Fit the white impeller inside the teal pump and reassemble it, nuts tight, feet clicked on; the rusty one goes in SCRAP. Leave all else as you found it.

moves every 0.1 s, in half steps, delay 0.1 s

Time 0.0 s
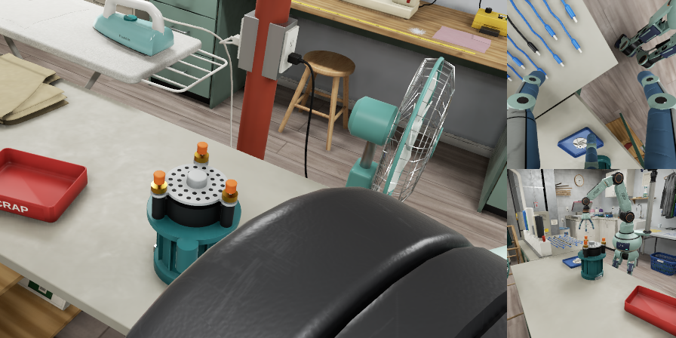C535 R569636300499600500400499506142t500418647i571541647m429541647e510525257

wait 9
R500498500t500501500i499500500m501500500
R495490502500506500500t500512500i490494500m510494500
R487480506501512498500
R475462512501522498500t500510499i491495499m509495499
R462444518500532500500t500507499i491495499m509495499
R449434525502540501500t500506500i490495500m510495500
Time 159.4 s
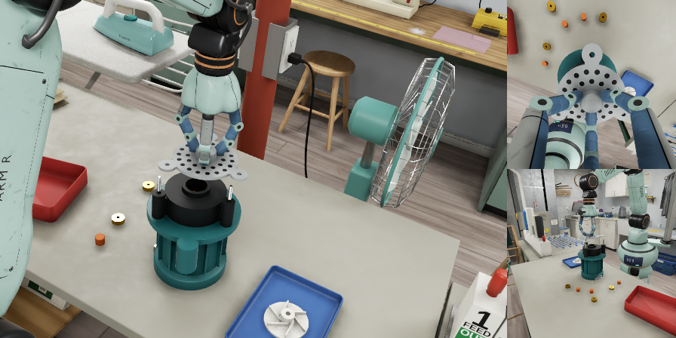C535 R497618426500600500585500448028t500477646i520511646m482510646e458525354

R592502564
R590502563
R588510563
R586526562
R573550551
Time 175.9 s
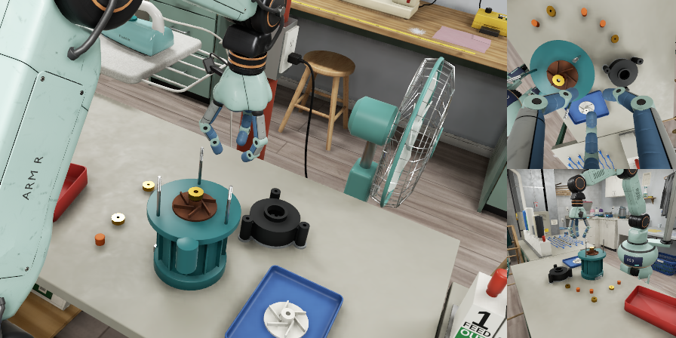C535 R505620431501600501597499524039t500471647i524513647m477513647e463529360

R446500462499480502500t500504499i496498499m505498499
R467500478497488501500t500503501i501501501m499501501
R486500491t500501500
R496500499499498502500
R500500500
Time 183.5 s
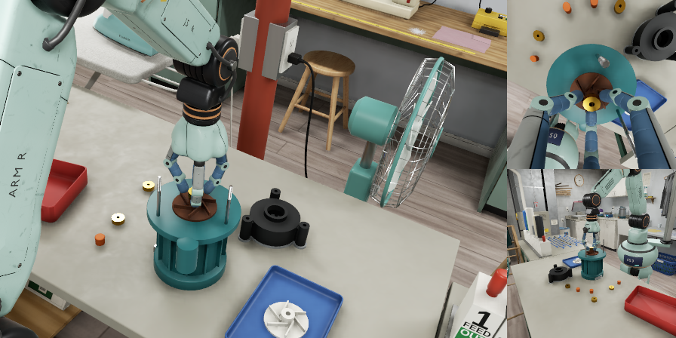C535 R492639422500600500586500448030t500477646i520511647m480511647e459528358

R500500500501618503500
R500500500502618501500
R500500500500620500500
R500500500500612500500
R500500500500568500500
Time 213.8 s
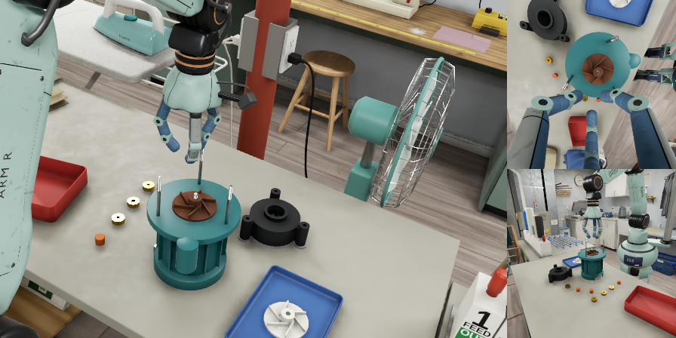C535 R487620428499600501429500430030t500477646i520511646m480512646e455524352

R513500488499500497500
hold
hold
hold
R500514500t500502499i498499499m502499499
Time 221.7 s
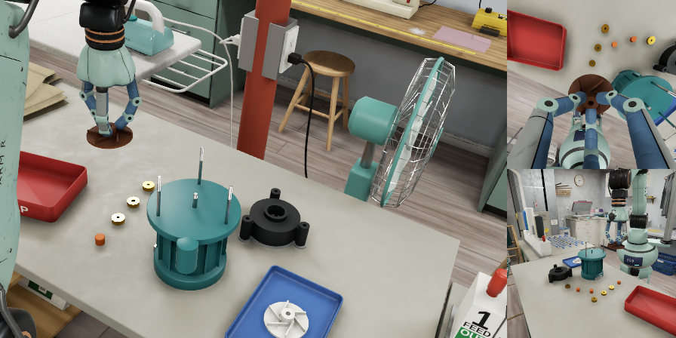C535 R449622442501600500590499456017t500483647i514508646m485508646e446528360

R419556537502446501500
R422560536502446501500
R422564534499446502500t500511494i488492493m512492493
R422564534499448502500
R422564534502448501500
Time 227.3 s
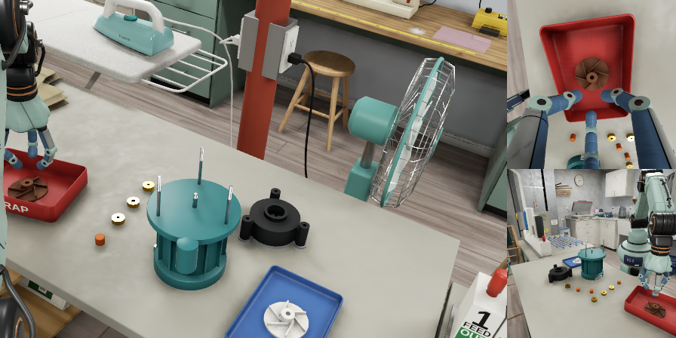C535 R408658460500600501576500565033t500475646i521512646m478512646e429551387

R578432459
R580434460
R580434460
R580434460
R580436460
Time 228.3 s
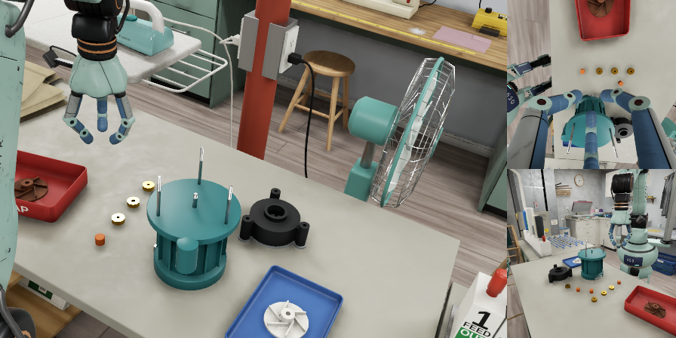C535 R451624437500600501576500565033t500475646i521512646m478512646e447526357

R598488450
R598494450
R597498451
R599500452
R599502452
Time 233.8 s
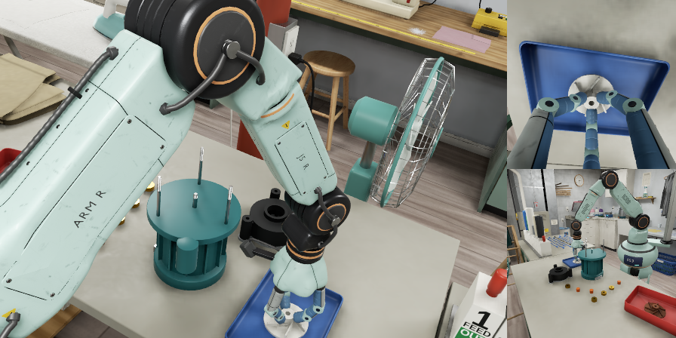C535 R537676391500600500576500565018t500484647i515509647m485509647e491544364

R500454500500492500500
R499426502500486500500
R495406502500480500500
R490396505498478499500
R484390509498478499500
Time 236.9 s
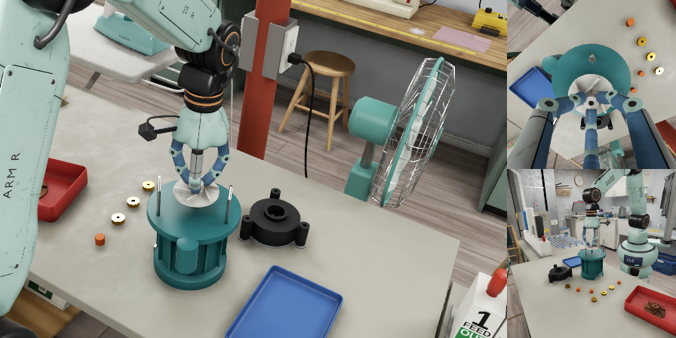C535 R492633422500600500503500600018t500483647i515508646m485508646e458526355

R500510500
R500510500
R500510500
R500514500
R500516500
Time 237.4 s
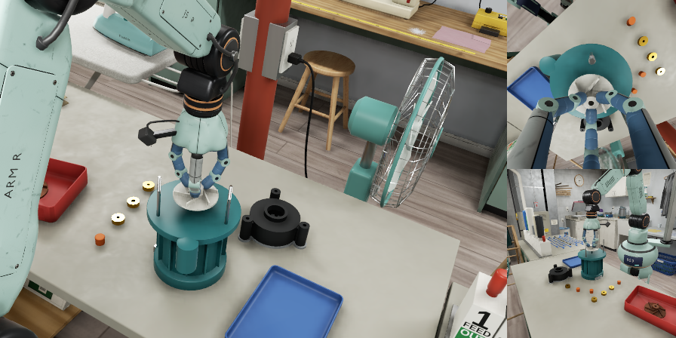C535 R492635423500600500503500600018t500483647i515508646m485508646e458527356

R500516500
R500514500
R500514500
R500516500
R500516500
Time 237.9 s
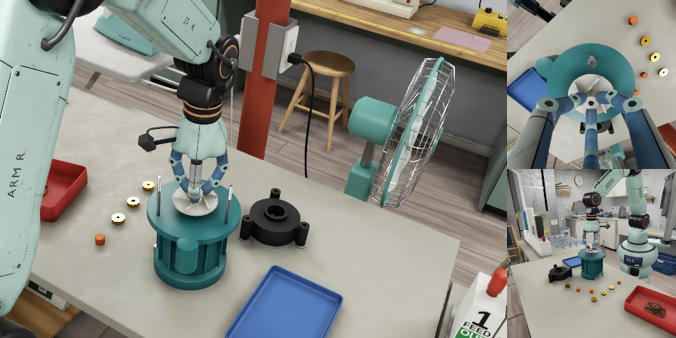C535 R492638423500600500503500600018t500483647i515508646m485508646e459527357

R500514500
R500514500
R500514500
R500514500m510492494
R500516500
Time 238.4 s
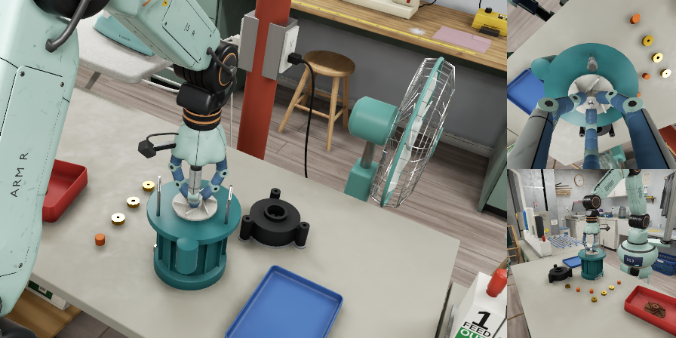C535 R492641423500600500503500600018t500483647i515508646m485508646e459528359

R500516500
R500500500
hold
hold
hold
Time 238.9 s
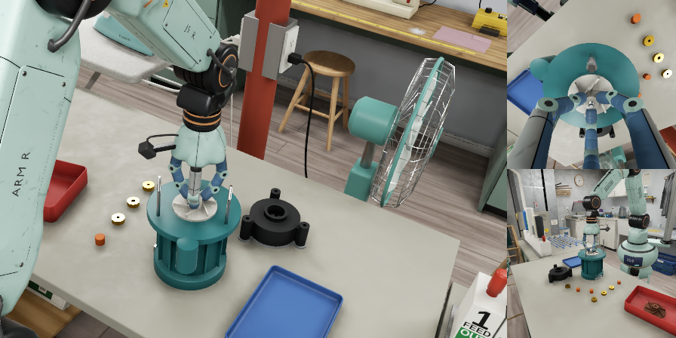C535 R492641423500600500503500600018t500483646i515508646m485508646e459528359

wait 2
Ri490493495m510492495
Rt500505498i495497498m505496498
Rt500499500i501500500m499500500
Rt500497500i502501500m498501500
Rt500496500i504502500m496502500
Rt500491500i507504500m493504500
Rt500491500i507504500m493505500
Rt500491500m495503500
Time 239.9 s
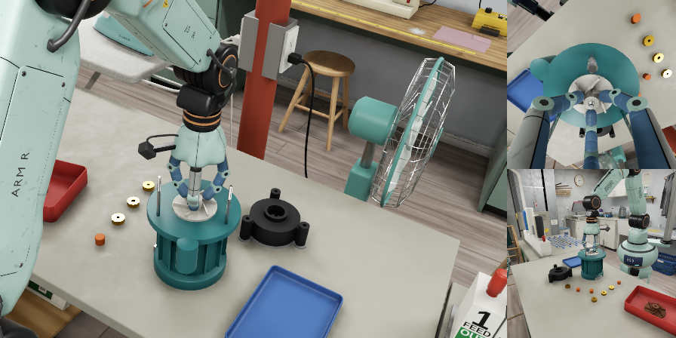C535 R492641422500600500503500600031t500476646i520511646m479511646e459528359

Ri502502500m498501500
hold
Rt500502500
R500492500500498500500t500503500
R500482500500494500500
R500462500500490500500
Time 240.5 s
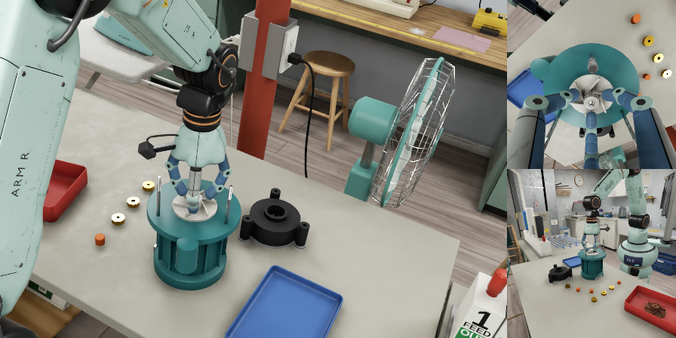C535 R492641422500600500503500600039t500472646i523514646m477513646e459528359

R500436500500484500500
R496420505500476500500
R487414514500470500500
R467438535498470499500
R445470559498470499500
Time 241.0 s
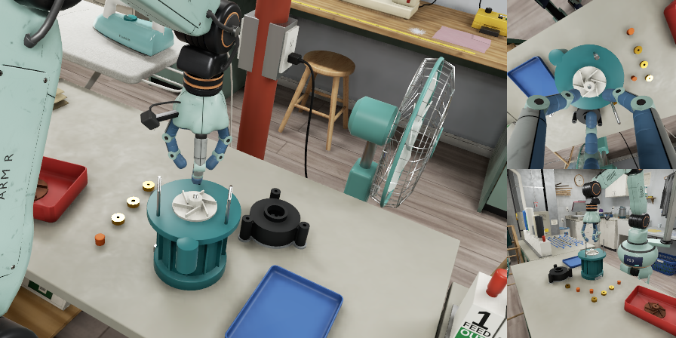C535 R491624424500600501485499599038t500473646i523514646m477513646e456525353

R432496574500472500500
R429502577500472500500
R429502575500470500500
R429504575501470503500
R433516572501470503500
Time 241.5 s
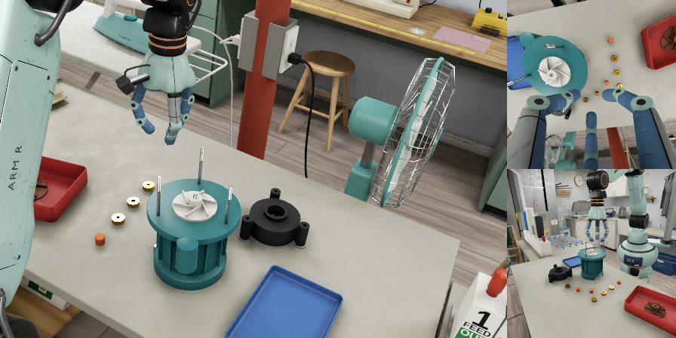C535 R474620442501600499458501591038t500473646i523514646m477513646e453529363

R439532566502468501500
R449554556502466501500
R462572542500464500500
R478588526500466500500
R489598513502470501500
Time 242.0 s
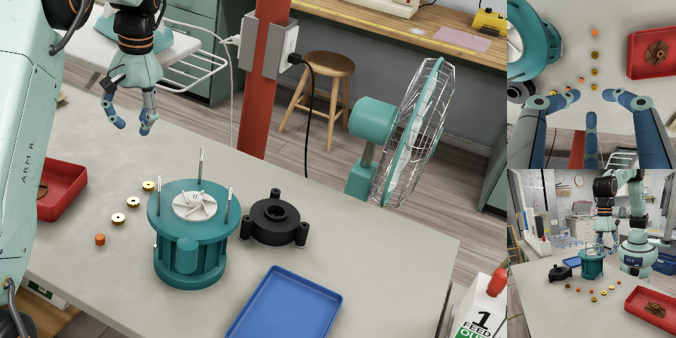C535 R460629458500600499435500576038t500473646i523514646m477513646e450540377

R496602505502472501500
R500604500502472501500
R500598500502472501500
R500588500500476500500
R500568500501482498500
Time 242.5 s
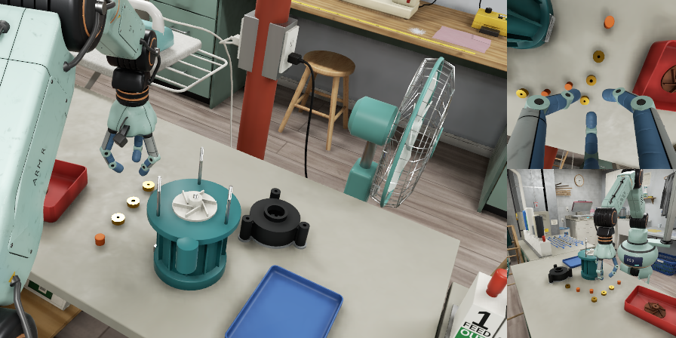C535 R458658461500600500415500553038t500473646i523514646m477513646e450550387

R500544500503488499500
R500522500502494501500
R501508498500498500500
hold
hold
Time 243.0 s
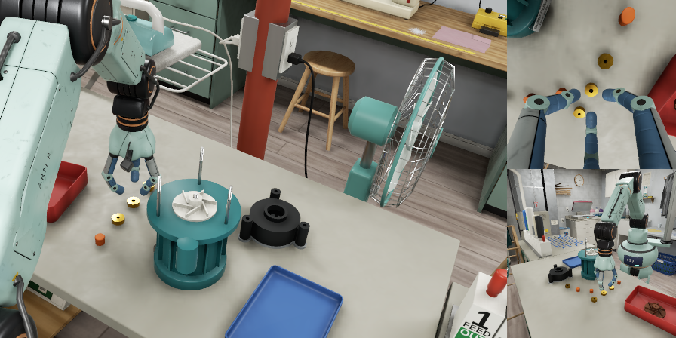C535 R458669460500600500410500544038t500473646i523514646m477513646e451555391

R499510502m501500500
R499522502t500503499i495497498m505497498
R499536502t500502500i499499500m501499500
R500544500t500502500i497498499m503498499
R500540500t500498501i502501501m499501501
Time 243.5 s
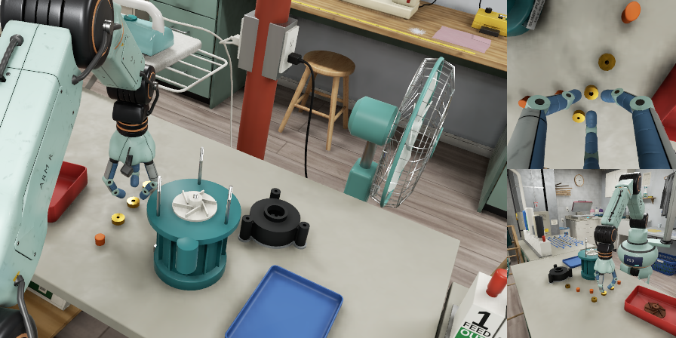C535 R458672461500600500410500544034t500474646i521512646m479512646e451557392

R500526500t500502499i496498499m504498499
R500512500t500500501i501501501m499501501
R500504500t500504499i496498499m504498499
Rt500499501i502501501m498502501
hold
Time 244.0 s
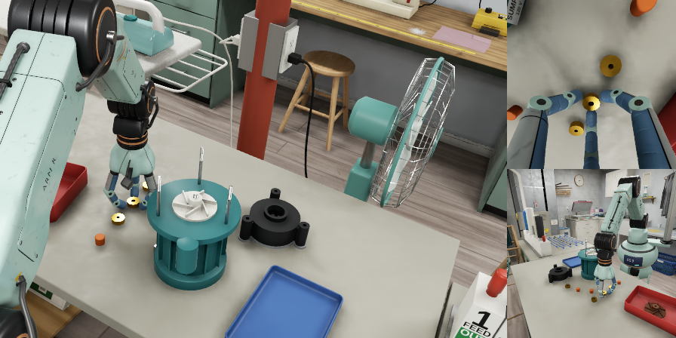C535 R458680461500600500410500544029t500476646i519511646m481511646e451560395

Rt500504501i498498501m503498501
Rt500505500m503498500
Rt500506500i496498500m504497500
Rt500506500i495498500m504497500
Rt500501500i495498500m504497500
Rt500503498i497498498m503498498
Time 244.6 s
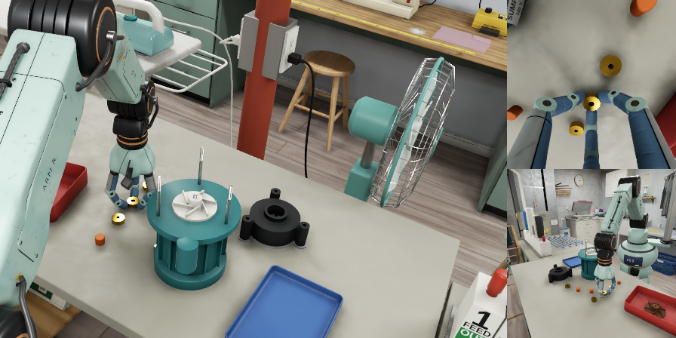C535 R458680461500600500410500544024t500480647i518510647m483510647e451560395

Rt500506497i493495496m507496496
Rt500510496i490494494m511494494
R500498500
R500488500t500509496i490494495
R500472500
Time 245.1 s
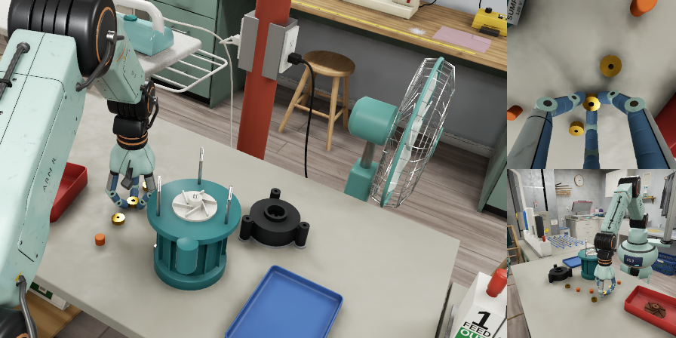C535 R458680461500600500410500544021t500482647i516510646m484509646e451560395

R500446500
R500420500
R500402500
R501394498
R500392500500498500500
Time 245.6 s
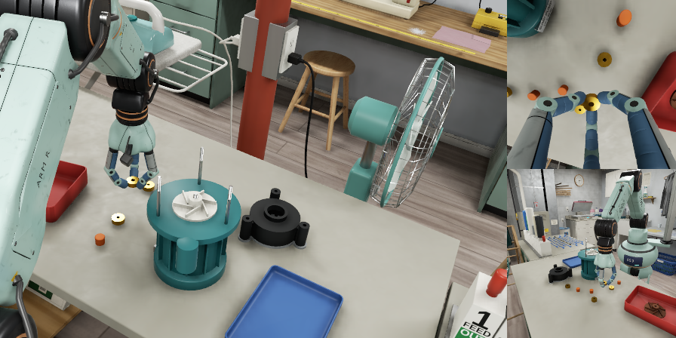C535 R458663461500600500410500544021t500482646i516510646m484510646e450552388

R500392500500494500500
R501394498498480499500
R503394497498462499500
R513398486498450499500
R527410471500446500500
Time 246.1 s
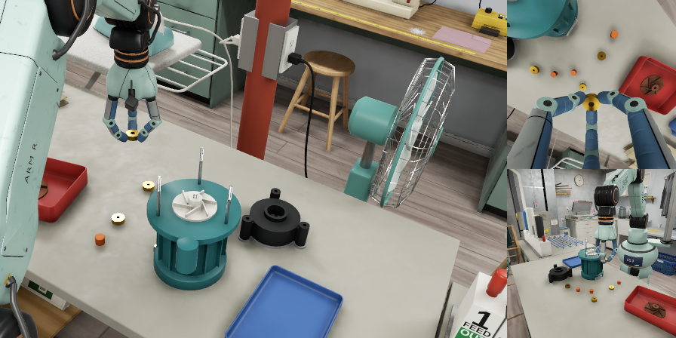C535 R458634460500600500404500529021t500482646i516510646m484510646e450541379

R548440449500446500500i491493495
R564472431498448499500
R572490421498452499500
R574498420498454499500
R572500421498454499500
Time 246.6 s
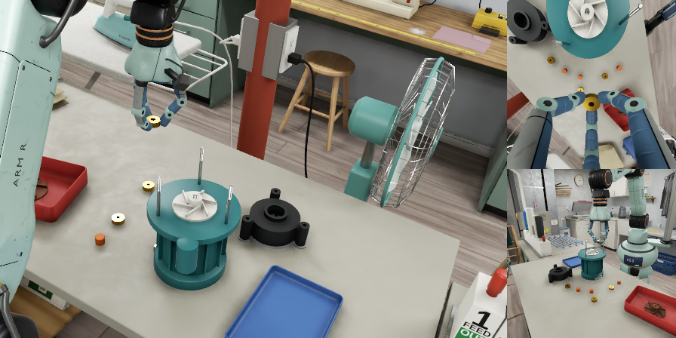C535 R469620448500600500401500485021t500482646i516509646m484510646e453530364

R571502423498454499500
R571510425501452498500
R564522431501450498500
R541548455499454497500
R517568483499460497500
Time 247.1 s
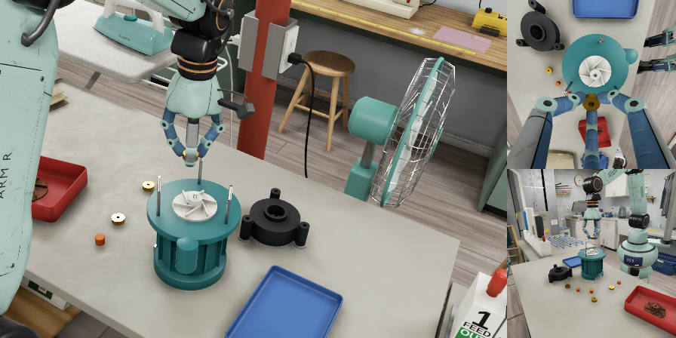C535 R490622425499600501420500441021t500482646i516509646m484510646e456524352

R503562499498472499500
R499540502498484499500i491493495m510493494
R500518500500492500500
hold
Rm509493495
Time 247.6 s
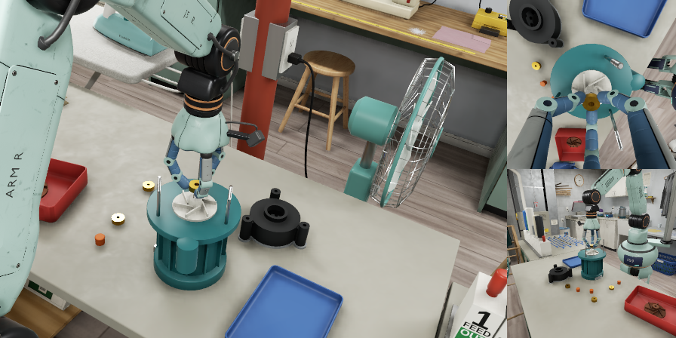C535 R492635423500600500435500424020t500482647i516509646m485509646e458527356

hold
hold
R498504499
R498510499
R500512500
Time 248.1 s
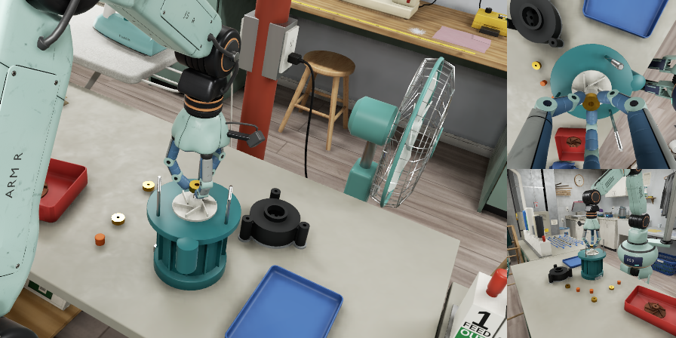C535 R492635422500600500435500424020t500481647i516509646m485509646e458527356

R500512500
R500510500
R500510500
R500500500
hold
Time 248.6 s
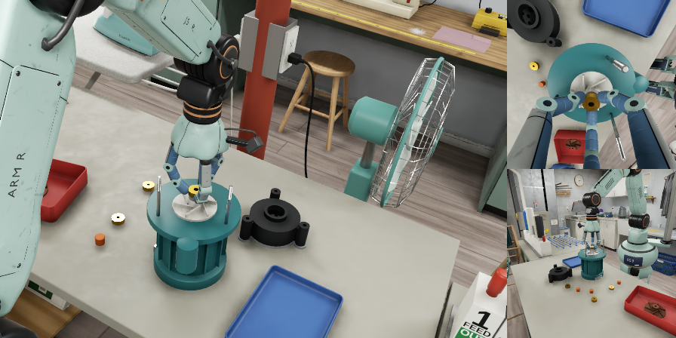C535 R492638422500600500435500424020t500482646i516509646m485509646e459527358

Rm508493496
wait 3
R500500500500504500500
R500500500500522500500t500511495i489493494m510491494
R500500500500546500500i488492494m511491494
R500500500500578500500
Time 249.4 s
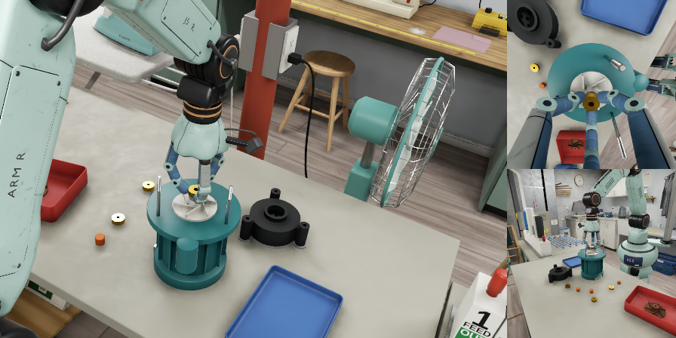C535 R492638422500600500430500428020t500481646i516509646m484509646e458527357

R500500500500604500500
R500500500500614500500
R500500500499616502500
R500500500499616502500
R501500498499616502500
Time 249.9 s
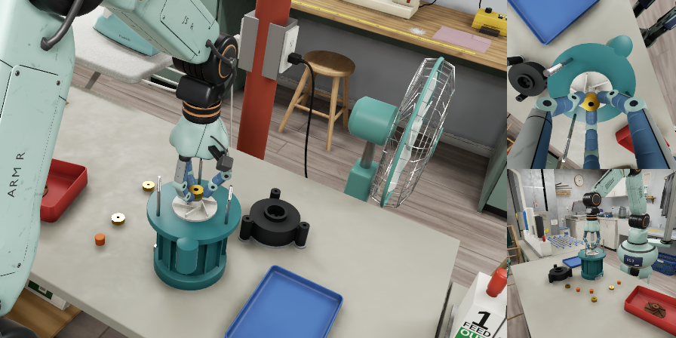C535 R492638423500600500401500512020t500481646i516509646m484509646e458527357

R501500498500616500500
R501500498500618500500
R500500500502618501500
R501500498502616501500
R499500497499616502500
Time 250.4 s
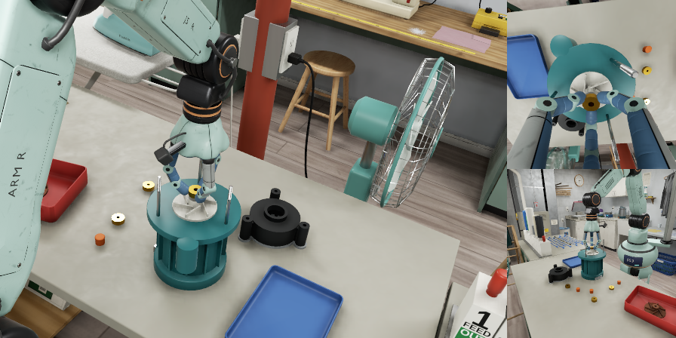C535 R492638423500600500455500589020t500482646i516509646m484509646e458527358

R498502499499618502500
R500500500500618500500
R499500497502618501500
R498502499502616501500
R498500499499618502500t500511495m511490493
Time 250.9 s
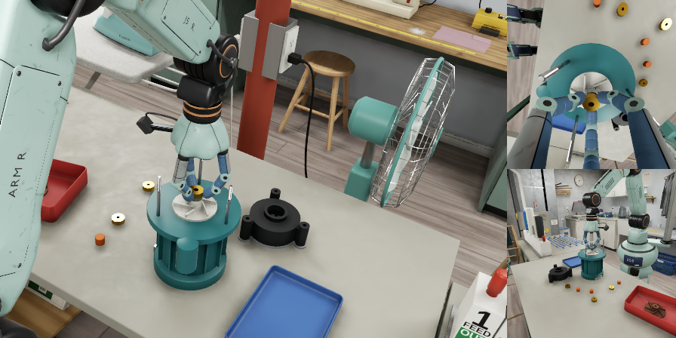C535 R492638423500600500566500575020t500482646i516509646m484509646e458527358

R498500499499618502500
R498502499502616501500
R498500499502616501500
R498500499500616500500
R498502499500618500500
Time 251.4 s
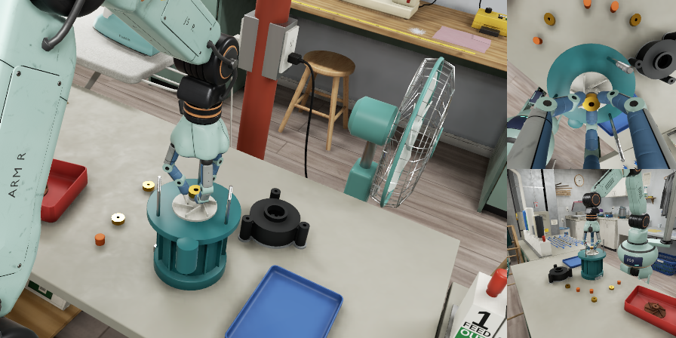C535 R492638422500600500597500476020t500482646i516509646m485509646e459527358

R497500501500618500500
R499500502501618503500
R500500500502616501500
R500500500500616500500
R499500502500608500500
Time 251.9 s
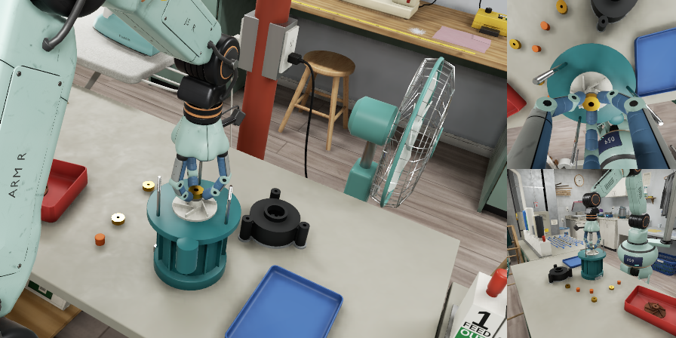C535 R492638422500600500523500403020t500482646i516509646m485509646e458527357

R499500502500568500500
R500500500500526500500
hold
hold
R500500500500486500500t500508496i491494495m507492495
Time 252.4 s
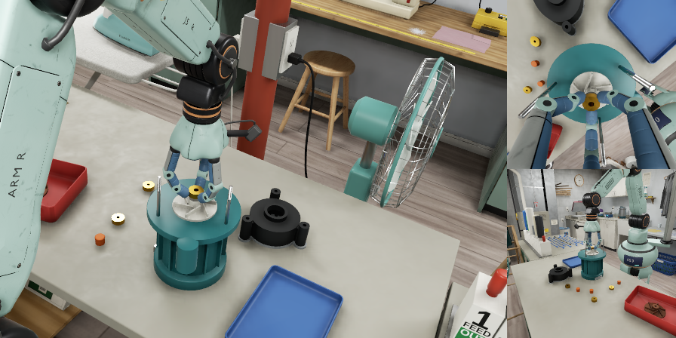C535 R492638422500600500471500404020t500482646i516509646m485509646e458527358

R500500500500466500500t500503499i497498499m503497499
R500500500500432500500t500499500i501500500m499501500
R499500502500400500500t500497500i503501500m498502500
R499502502500384500500i503501500m498502500
R500502500500380500500
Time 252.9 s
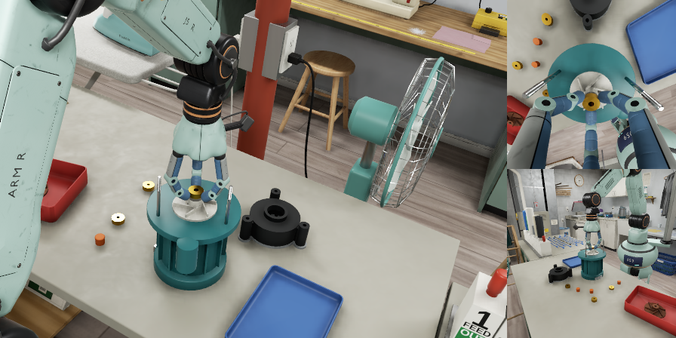C535 R492638422500600500518500402024t500479647i518511647m483509646e459527358

R500500500501382498500
R500498500501382498500
R500500500498380499500t500499500m499501500
R500500500498380499500
R500500500500382500500
